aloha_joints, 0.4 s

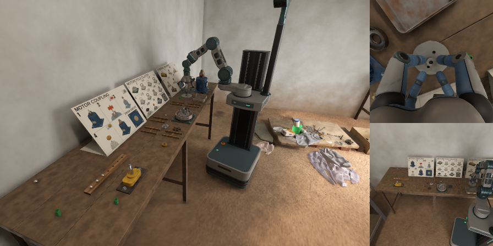R joints 84 -6 21 113 0 45 -20, 151 -516 53, 0 0 -100, 52 -85 0, 39, tips 0 -29 157, 29 0 158, 0 29 157, -30 0 157. Torso joints 567. Base. Camera 1525 419 617, -72 -50 -49, -57 82 -1
[1.472, -0.112, 0.371, 1.976, 0.003, 0.793, -0.343, 0.25, 0.000, -0.029, 0.157, 0.029, 0.000, 0.158, 0.000, 0.029, 0.157, -0.030, 0.000, 0.157, 0.567, 0.000, 0.000, 0.000]

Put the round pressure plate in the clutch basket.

[1.426, -0.042, 0.404, 1.986, 0.003, 0.751, -0.066, 0.25, 0.000, -0.029, 0.157, 0.029, 0.000, 0.158, 0.000, 0.030, 0.158, -0.029, 0.000, 0.158, 0.567, 0.000, 0.000, 0.000]
